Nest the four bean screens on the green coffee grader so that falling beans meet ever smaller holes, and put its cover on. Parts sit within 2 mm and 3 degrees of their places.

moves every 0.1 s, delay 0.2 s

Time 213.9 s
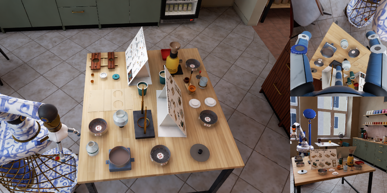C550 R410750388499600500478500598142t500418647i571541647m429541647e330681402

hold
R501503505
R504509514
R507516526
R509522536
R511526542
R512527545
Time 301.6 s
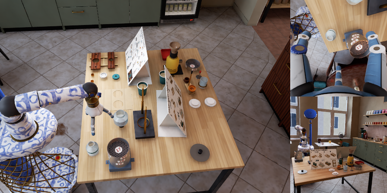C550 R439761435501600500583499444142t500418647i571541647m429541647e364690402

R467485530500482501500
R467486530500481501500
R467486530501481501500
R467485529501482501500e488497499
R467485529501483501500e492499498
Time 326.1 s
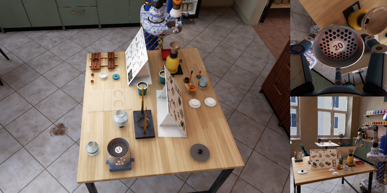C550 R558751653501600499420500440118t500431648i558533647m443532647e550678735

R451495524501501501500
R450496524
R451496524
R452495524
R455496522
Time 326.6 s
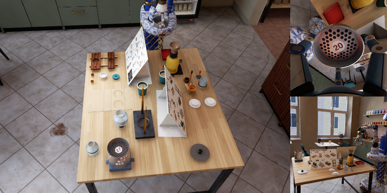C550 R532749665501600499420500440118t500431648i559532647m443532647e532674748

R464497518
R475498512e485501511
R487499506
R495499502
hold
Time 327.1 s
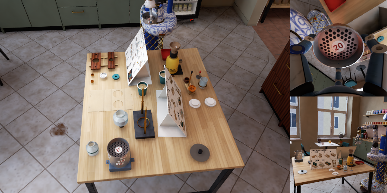C550 R514748675501600500420500440118t500431648i559532647m443532647e522674755

hold
hold
B500498500
Rt500525501i465477497m534478497 B500494500
B499490500
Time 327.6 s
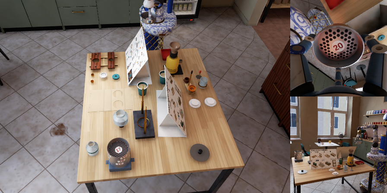C550 R513747675500600500420500441118t500431648i559532647m443532647e522674755

B499486500
B499482501
B498477501
B498473501
B498469500
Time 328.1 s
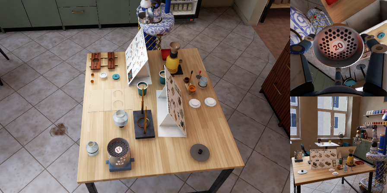C550 R505748674500600500420500440118t500431648i559532647m443532647e513674755

B498466500
B497462501
Rt501524501i466478498m533479498 B497459501
B497456501
B497453501
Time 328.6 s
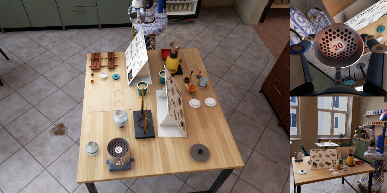C550 R487747674500600500420500440118t500430648i559532647m443531647e495674754

B497450501
B496448501
B496446501
B496445501
B496443502
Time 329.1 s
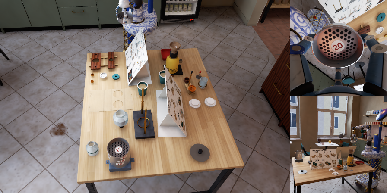C550 R461747672500600500420500440119t500430647i559531647m443531647e468674753

B496442502
B496441501
B496441501
B496441501
B496441501
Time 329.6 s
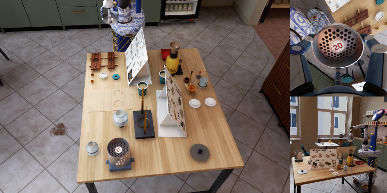C550 R431747670500600500420500439119t500430647i559531647m443531647e438674751

B496441501
B496442502
B496444502
B497445501
B497447501
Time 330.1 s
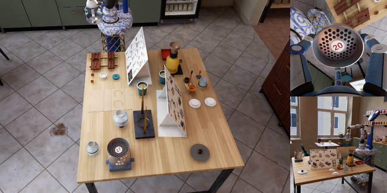C550 R400747669500600500421500439119t500430647i559531647m443531647e407674749

B496449501
Rt501525502i466478498m532479498 B496451501
B497453501
B497457501
B497460501
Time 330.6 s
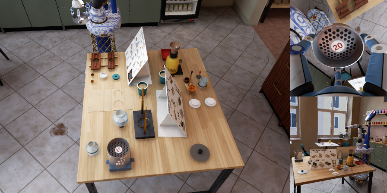C550 R374747667500600500421500439119t500430647i559531647m443531647e381674747

B498463501
B498466501
B498471500
B498475500
B498478500
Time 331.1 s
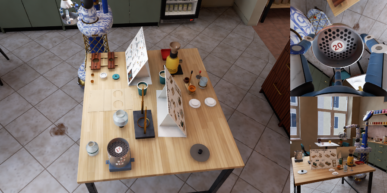C550 R355748665500600500421500439119t500430647i559531647m442531647e362674746

B499482501
B499487501
B499491500
hold
B500497502
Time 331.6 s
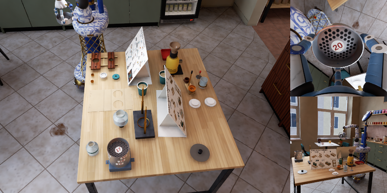C550 R347747665500600500421500438119t500430647i559531647m442531647e354674746

B500495507
B501491514
B501486520
B500481527
B500477535
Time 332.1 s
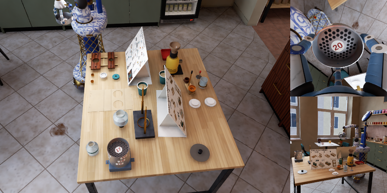C550 R347747664500600500423500436119t500430647i558531647m442531647e350674744

B501472542
B502468547
B502464553
B502460559
B502456564
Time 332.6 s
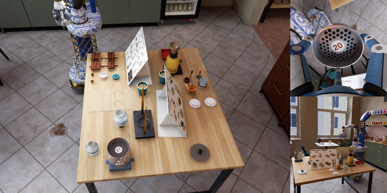C550 R347747659500600500434500424119t500430647i558531647m442531647e338674739

B503453569
Rt501525502i466477498m532478498 B504450573
B504447577
B504445580
B504444582
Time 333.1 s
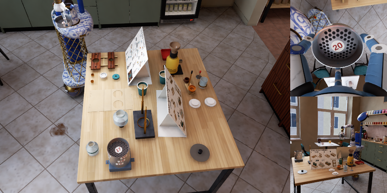C550 R349747652500600500456500410119t500429647i558531647m442530647e320674727

Rt501526501m533479497 B504442584
B504441586
B505441588
B505441588
Rt501525502 B505440587
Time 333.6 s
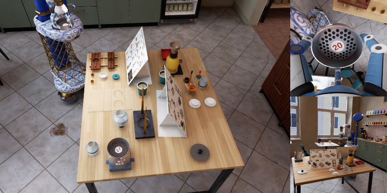C550 R354747644500600500485500401119t500429647i558531648m442530647e303674706

B504441586
B504442585
Rt501525502i467477498m532480498 B504443584
B504445581
B504447577
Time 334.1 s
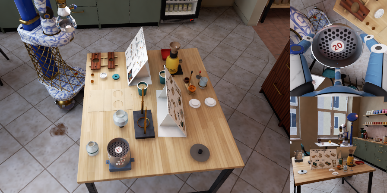C550 R361747638500600500517500401119t500429647i558530648m442530647e293674681

B504449574
Rt501526502m532479498 B503452570
B503456565
B502459560
B502463554
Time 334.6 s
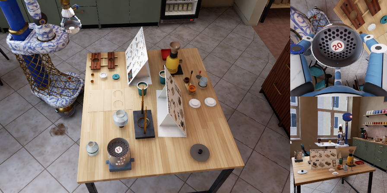C550 R368747634500600500542500409119t500429647i558530648m442530647e291674659

B501467549
B501471543
B501475536
B501480529
B500484522
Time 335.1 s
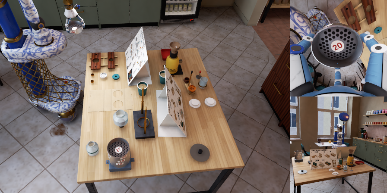C550 R374747633500600500557500418119t500429647i558530648m442530647e293674644

B500489516
B500494509
hold
hold
hold
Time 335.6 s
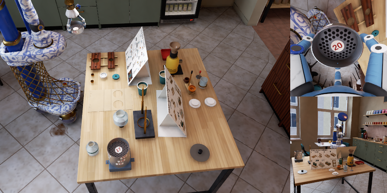C550 R375747633500600500561500421119t500429647i558530648m442530647e295674640

hold
B500499500
B500497500
B500493500
B501489500
B501485500
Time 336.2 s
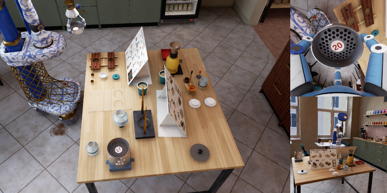C550 R375747632500600500561500421119t500429647i558530648m442530647e295674639

B501481499
B501477499
Rt501526502i467476497 B501474499
B501471499
B501467499
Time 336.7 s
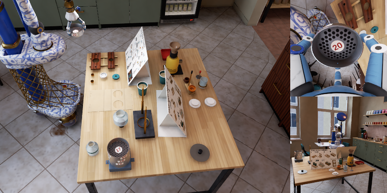C550 R377747621500600500561500421119t500429647i558530648m442530647e297674628

Rt501525502 B502463499
B502460499
B502457499
B502454499
B502452499
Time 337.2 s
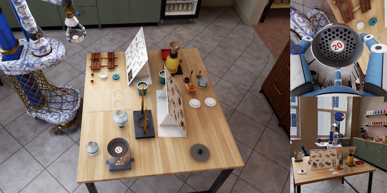C550 R381747602500600500561500421119t500429647i559530648m442530647e300674609

B502449499
B502447498
B502445498
B502443499
B503441499
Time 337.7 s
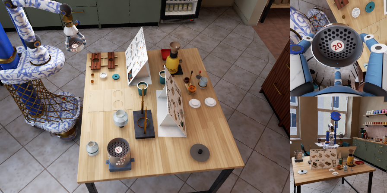C550 R385747574500600500560500420119t500429647i559530648m442530647e305674582

B503440498
B503438498
B502437498
B502437498
B503436498
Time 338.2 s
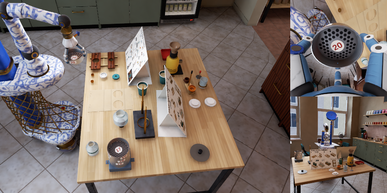C550 R390747542500600500560500420119t500429647i559530648m442530647e310674550

B503436499
B503436499
Rt501526502i466477497m531479498 B503436498
B503437498
B502437498
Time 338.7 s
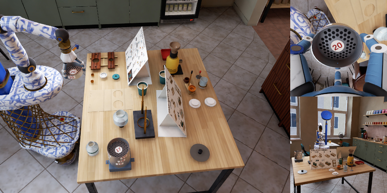C550 R396747508500600500559500420119t500429647i559530648m442530647e315674517

B502438498
B502439499
B503441499
B503443498
B502445498
